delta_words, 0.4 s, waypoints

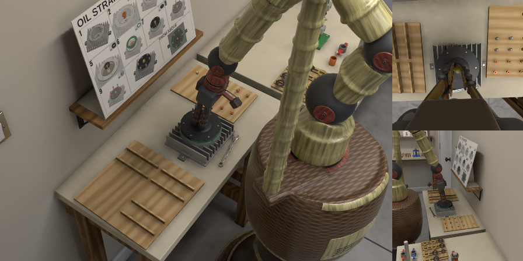R 54 1233 1079, -16 98 11, 56 0 83, 19. Camera 1329, 2 77 64, 100 -3 0

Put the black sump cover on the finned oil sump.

R right 1 down 5 near 1 close 6
